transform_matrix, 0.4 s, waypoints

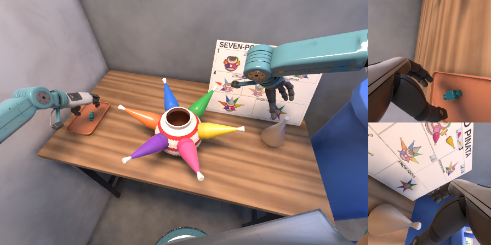R 446 -417 169, -46 -33 -83, 59 -81 0, 96, tips 15 -12 123, 21 106 124, 4 107 125. L 678 299 64, 38 25 -89, -54 84 0, 60, tips 15 -9 125, 21 -84 125, 4 -84 125. Base. Camera 136 -15 571, 60 -12 -79, -20 -98 0
right matrix: 0.666 0.589 -0.459 0.446 0.488 -0.808 -0.330 -0.417 -0.565 -0.004 -0.825 0.169; gripper: 0.096; thumb: 0.015 -0.012 0.123; index: 0.021 0.106 0.124; middle: 0.004 0.107 0.125
left matrix: -0.747 -0.542 0.384 0.678 -0.482 0.840 0.247 0.299 -0.457 -0.001 -0.890 0.064; gripper: 0.060; thumb: 0.015 -0.009 0.125; index: 0.021 -0.084 0.125; middle: 0.004 -0.084 0.125
base: 0.000 0.000 0.000

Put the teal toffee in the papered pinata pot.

right matrix: 0.665 0.586 -0.463 0.445 0.480 -0.810 -0.337 -0.417 -0.573 0.002 -0.820 0.169; index: 0.021 0.105 0.124
left matrix: -0.747 -0.534 0.396 0.680 -0.473 0.845 0.249 0.303 -0.468 -0.001 -0.884 0.060
